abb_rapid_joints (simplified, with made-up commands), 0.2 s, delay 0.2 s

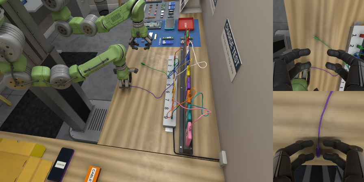R joints -28 -21 71 54 133 128 -111, 437 -8 17, 3 0 -100, 5 -100 0, 20, tips 18 -18 131, 18 18 130, -18 18 130, -18 -18 131. L joints -3 -9 88 38 110 159 -67, 515 174 157, 0 1 -100, 100 0 0, 37, tips 18 27 130, 18 -26 130, -18 -26 131, -18 26 130. Torso joints 682. Base. Camera 712 -602 756, -22 58 -78, 97 18 -14
T_ROB_R: MoveAbsJ [-28.5,-21.1,71.1,53.9,133.4,128.3,-110.5], v10, fine, tool0;
T_ROB_R: g_MoveTo 20.0;
T_ROB_R: Set_thumb [18.2,-18.1,131.0];
T_ROB_R: Set_index [18.4,17.9,130.4];
T_ROB_R: Set_middle [-18.4,18.0,130.2];
T_ROB_R: Set_ring [-18.4,-18.5,130.5];
T_ROB_L: MoveAbsJ [-3.4,-9.2,87.9,38.0,110.0,158.9,-66.6], v10, fine, tool0;
T_ROB_L: g_MoveTo 36.6;
T_ROB_L: Set_thumb [17.9,26.6,130.5];
T_ROB_L: Set_index [18.4,-26.1,130.3];
T_ROB_L: Set_middle [-18.4,-25.6,130.6];
T_ROB_L: Set_ring [-18.4,25.9,130.4];
Set_torso [682.3];
Set_base [0.0,0.0,0.0];

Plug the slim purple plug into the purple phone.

T_ROB_R: MoveAbsJ [-28.6,-20.0,67.5,53.7,136.0,124.1,-110.3], v80, fine, tool0;
T_ROB_R: g_MoveTo 11.3;
T_ROB_R: Set_thumb [18.2,-13.1,130.0];
T_ROB_R: Set_index [18.4,12.9,130.4];
T_ROB_R: Set_middle [-18.4,13.0,130.3];
T_ROB_R: Set_ring [-18.4,-13.5,130.5];
T_ROB_L: Set_thumb [18.0,26.5,130.5];
T_ROB_L: Set_index [18.4,-26.5,130.6];
T_ROB_L: Set_middle [-18.4,-25.8,130.7];
T_ROB_L: Set_ring [-18.4,25.6,130.5];
Set_base [0.0,0.2,0.0];
